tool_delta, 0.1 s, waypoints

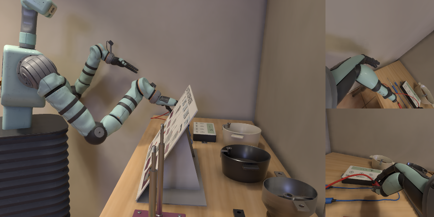R 74 335 1322, 42 82 39, 84 -19 -50, 10, tips 13 27 104, 18 50 106, 3 50 105. L -163 165 1625, 75 31 -59, -48 -36 -80, 81, tips 13 10 103, 18 -89 104, 3 -89 105. Base. Camera 438, 1 23 97, 100 -4 0

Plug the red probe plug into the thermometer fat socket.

R503539502491529517490t501513496i499492497m500497499 L500500500500500500500
